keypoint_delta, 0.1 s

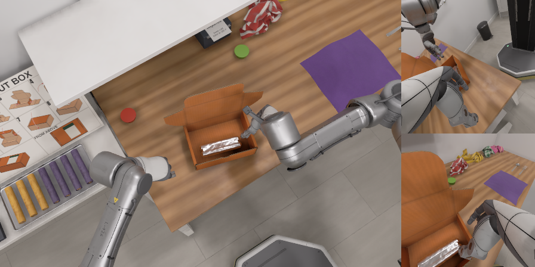R 120 1010 366, -47 88 -4, 55 33 77, 37, tips 13 14 134, 17 87 135, 7 47 80, -11 44 71. L -163 1001 201, -18 98 4, -95 -17 -28, 41, tips 12 -12 134, 16 -90 135, 7 -47 80, -11 -43 71. Base. Camera 1136, -3 95 32, 100 3 0

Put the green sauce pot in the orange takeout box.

R531494525509509504517505510t500500500i500500500m500500500 L500500500504501501496499499t500500500i500501500m501500500r500500499 B500500500
